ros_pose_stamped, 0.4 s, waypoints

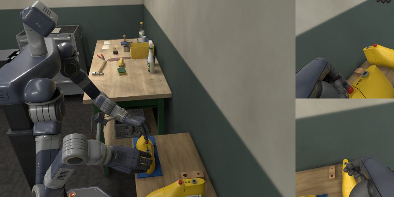R 381 -354 252, 29 64 -72, 91 -41 0, 81, tips 15 -2 124, 21 95 126, 4 95 125, -12 95 122, -27 93 108. L 437 -122 120, 42 -35 -84, -73 42 -54, 0, tips 21 -44 80, 16 -54 126, 6 -44 74, -10 -40 66, -22 -39 60. Base. Camera 365 -938 823, 9 86 -51, 99 -12 -2
right_pose: {position: {x: 0.3810, y: -0.3538, z: 0.2522}, orientation: {x: -0.776, y: -0.506, z: -0.316, w: 0.203}}
right_gripper: {position: 0.0815}
right_thumb: {thumb_x: 0.0152, thumb_y: -0.0017, thumb_z: 0.1243}
right_index: {index_x: 0.0207, index_y: 0.0950, index_z: 0.1256}
right_middle: {middle_x: 0.0041, middle_y: 0.0947, middle_z: 0.1254}
right_ring: {ring_x: -0.0125, ring_y: 0.0952, ring_z: 0.1216}
right_little: {little_x: -0.0272, little_y: 0.0929, little_z: 0.1078}
left_pose: {position: {x: 0.4374, y: -0.1223, z: 0.1200}, orientation: {x: -0.467, y: 0.837, z: -0.268, w: 0.102}}
left_gripper: {position: 0.0000}
left_thumb: {thumb_x: 0.0211, thumb_y: -0.0441, thumb_z: 0.0802}
left_index: {index_x: 0.0162, index_y: -0.0535, index_z: 0.1262}
left_middle: {middle_x: 0.0059, middle_y: -0.0438, middle_z: 0.0744}
left_ring: {ring_x: -0.0101, ring_y: -0.0399, ring_z: 0.0659}
left_little: {little_x: -0.0223, little_y: -0.0391, little_z: 0.0595}
base: {forward: 0.0000, left: 0.0000, turn_left: 0.000}

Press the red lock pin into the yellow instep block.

right_pose: {position: {x: 0.3823, y: -0.3543, z: 0.2519}, orientation: {x: -0.775, y: -0.508, z: -0.314, w: 0.207}}
right_gripper: {position: 0.0811}
right_thumb: {thumb_x: 0.0155, thumb_y: -0.0015, thumb_z: 0.1242}
right_index: {index_x: 0.0207, index_y: 0.0951, index_z: 0.1256}
right_middle: {middle_x: 0.0042, middle_y: 0.0944, middle_z: 0.1252}
right_ring: {ring_x: -0.0124, ring_y: 0.0950, ring_z: 0.1215}
right_little: {little_x: -0.0276, little_y: 0.0955, little_z: 0.1064}
left_pose: {position: {x: 0.4404, y: -0.1241, z: 0.1196}, orientation: {x: -0.471, y: 0.839, z: -0.253, w: 0.097}}
left_thumb: {thumb_x: 0.0218, thumb_y: -0.0436, thumb_z: 0.0808}
left_index: {index_x: 0.0183, index_y: -0.0404, index_z: 0.1215}
left_middle: {middle_x: 0.0059, middle_y: -0.0438, middle_z: 0.0743}
left_ring: {ring_x: -0.0101, ring_y: -0.0399, ring_z: 0.0658}
left_little: {little_x: -0.0223, little_y: -0.0391, little_z: 0.0594}
base: {forward: 0.0002, left: 0.0006, turn_left: 0.001}
